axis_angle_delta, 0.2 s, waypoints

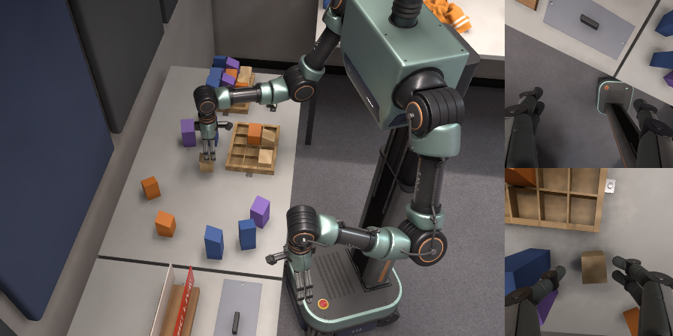R 512 -266 95, -1 0 -100, 24 97 0, 68, tips 0 -43 145, 12 42 147, -12 42 147. L 404 341 222, 0 0 -100, 0 -100 0, 126, tips 0 75 145, 12 -74 147, -12 -74 147. Base. Camera 664 884 1365, -16 -62 -77, -97 26 0

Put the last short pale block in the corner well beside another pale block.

right position: 1.9 0.4 -0.7; rotation: -0.07 -0.53 0.84 0.9; gripper: 6.8; thumb: 0.0 0.0 0.0; index: 0.0 0.0 0.0; middle: 0.0 0.0 0.0
left position: -0.1 0.0 0.0
base: 0.0 0.0 0.0
